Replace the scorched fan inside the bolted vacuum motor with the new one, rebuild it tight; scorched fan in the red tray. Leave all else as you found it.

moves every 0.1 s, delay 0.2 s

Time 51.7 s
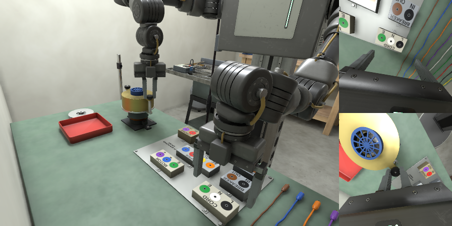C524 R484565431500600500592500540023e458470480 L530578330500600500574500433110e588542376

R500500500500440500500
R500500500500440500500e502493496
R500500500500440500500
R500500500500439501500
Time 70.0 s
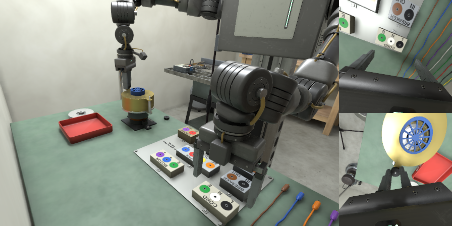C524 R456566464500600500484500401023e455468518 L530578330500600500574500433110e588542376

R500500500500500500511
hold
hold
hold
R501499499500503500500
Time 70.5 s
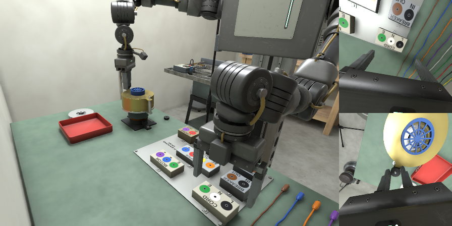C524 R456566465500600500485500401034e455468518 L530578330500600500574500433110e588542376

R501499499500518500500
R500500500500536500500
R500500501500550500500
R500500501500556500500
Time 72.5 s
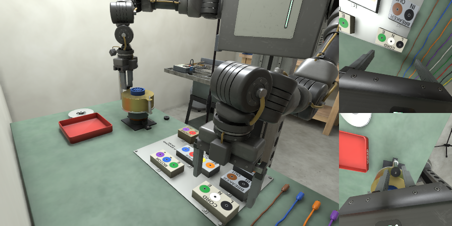C524 R457566464500600500561500579034e455475521 L530578330500600500574500433110e588542376

R500500500500559500500
R500499500500560500500e500498500
R501500501500560500500
R501499500500559500500
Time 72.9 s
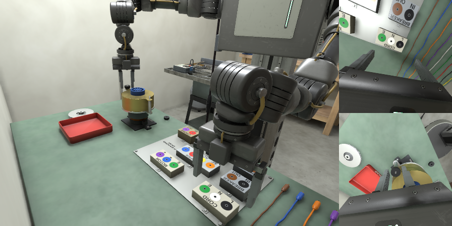C524 R456566464500600500600500504034e455474520 L530578330500600500574500433110e588542376

R500500500500554500500e500500499
R500500500500545500500
R500500499500527500500
R500500500500510500500
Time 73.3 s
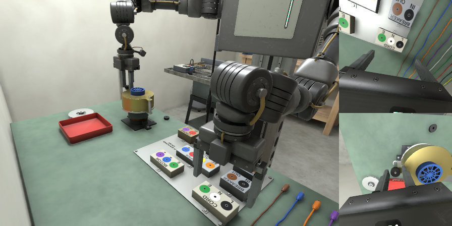C524 R456566465500600500571500430034e455475520 L529578330500600500574500433110e588542376

hold
hold
R501500500500500500466
hold
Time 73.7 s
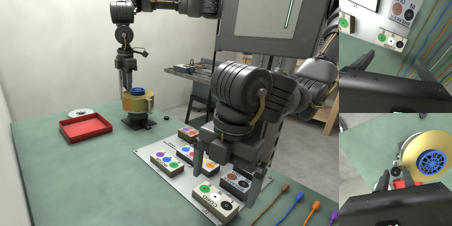C524 R456566465500600500559500419034e455475520 L530578330500600500574500433110e588542376

hold
hold
hold
hold
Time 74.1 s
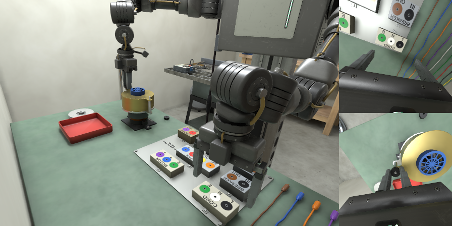C524 R457566465500600500559500419023e455475520 L530578330500600500574500433110e588542376

R500499500500496500500
R500499500500481500500
R500499500500464500500
R500499500500451500500
R500499500500444500500e500496500
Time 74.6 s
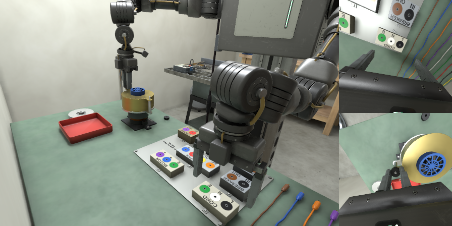C524 R457566465500600500573500431023e455475520 L530578330500600500574500433110e588542376

R500499500500442500500
R500499500500441500500
R500499500500440500500e500495499
R500499500500440500500
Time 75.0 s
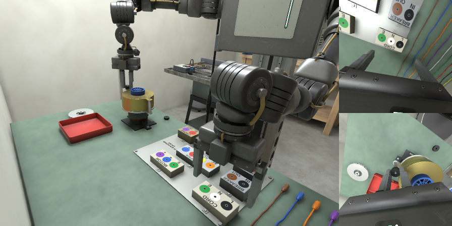C524 R456566465500600500600500506023e455474520 L530578330500600500574500433110e588542376

R500499500500440500500
R500499500500440500500
R500499500500440500500e500494498
R500499500500440500500
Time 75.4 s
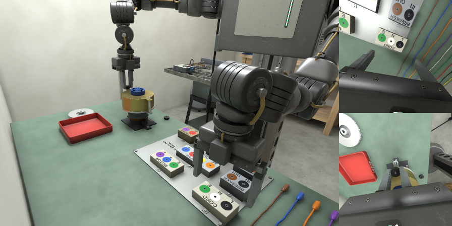C524 R456566464500600500559500580023e455473520 L530578330500600500574500433110e588542376

R500499500500440500500
R500499500500440500500
R500499500500440501500e500494499
R500499500500440501500
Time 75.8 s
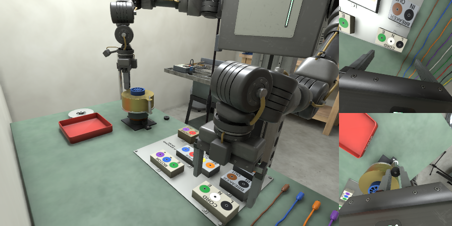C524 R456566464500600500476500597023e455471520 L530578330500600500574500433110e589541376

R500499500500440501500
R500499500500440500500
R500499500500439500500e500495499
R500499500500440500500
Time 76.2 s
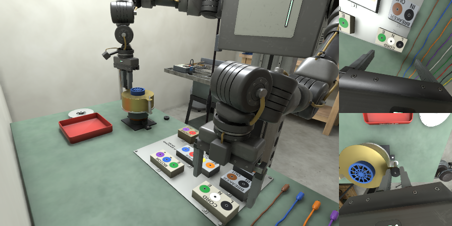C524 R456566464500600500410500544023e455470519 L530578330500600500574500433110e589541376

R500499500500440500500
R500499500500440500500
R500499500500439500500
R500499500500441500500
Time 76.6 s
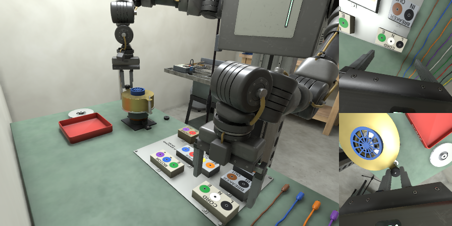C524 R457566464500600500409500459023e455469518 L530578330500600500574500433110e588541376

R500499500500445500500
R500499500500455500500
R500499500499473500500
R500499500499489500500
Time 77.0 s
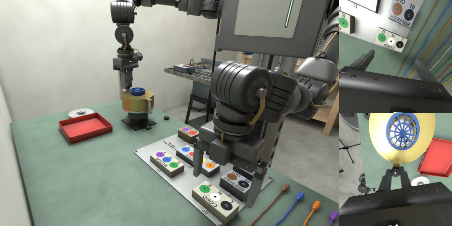C524 R457566464500600500468500405023e455468518 L530578330500600500574500433110e588541376

hold
hold
R500499500500501500511
hold
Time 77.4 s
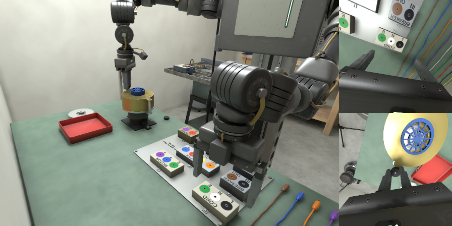C524 R457566464500600500484500401023e455468518 L530578330500600500574500433110e588541376

hold
hold
R501500500500503500500
R500500500500518500500
